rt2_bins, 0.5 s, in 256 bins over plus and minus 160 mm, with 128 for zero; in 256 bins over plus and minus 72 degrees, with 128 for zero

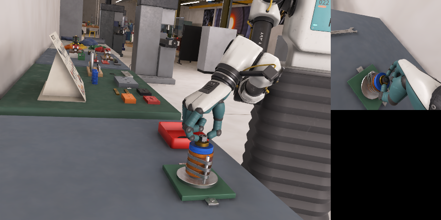R 507 -317 102, -1 1 -100, 73 -69 -1, 15, tips 18 26 106, 18 67 108, 6 43 74, -10 41 66, -22 39 59. Base. Camera 1173 -292 333, -95 -17 -25, -20 97 11

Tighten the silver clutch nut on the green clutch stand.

0 130 128 128 128 127 231 216 128 128 128 128 128 128 128 128 128 128 128 128 128 128 128 128 128 128
